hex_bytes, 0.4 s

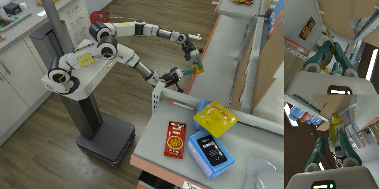R 232 747 777, 89 0 46, -17 93 33, 30. L 298 755 817, 42 37 -83, 16 -93 -33, 0. Camera 961, -3 77 64, 100 4 0

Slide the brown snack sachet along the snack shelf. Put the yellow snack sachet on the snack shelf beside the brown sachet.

7FF7EA80C800800800955800800800800800800FFF
